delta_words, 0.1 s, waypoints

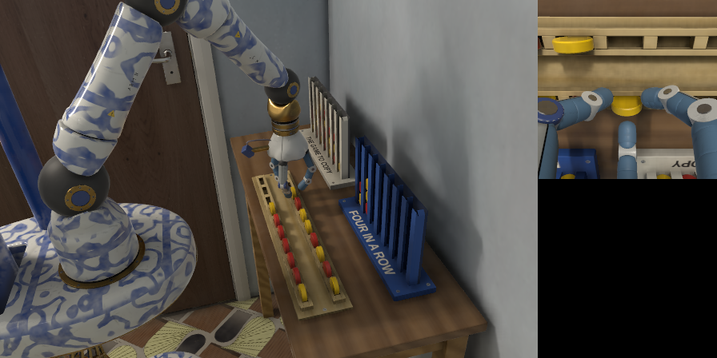R -4 623 918, 1 100 0, 31 -1 95, 31, tips 0 -24 146, 20 12 146, -21 12 146. Base. Camera 1425, -5 54 84, 100 9 0

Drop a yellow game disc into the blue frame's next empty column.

R left 1 down 7 tipaway 0 close 18t500507500i494497500m506497500 B501500500
